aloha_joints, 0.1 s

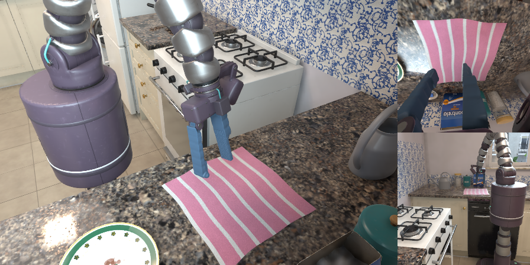R joints 57 9 6 30 -30 6 37, 296 -454 1030, 14 -25 -96, 95 30 6, 75. Torso joints 299. Camera -20 -917 1542, 36 70 -61, 88 -47 -1
[0.987, 0.161, 0.101, 0.515, -0.520, 0.111, 0.642, 0.65, 0.299]

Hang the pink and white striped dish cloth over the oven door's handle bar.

[1.072, 0.182, 0.067, 0.516, -0.496, 0.077, 0.700, 0.65, 0.299]
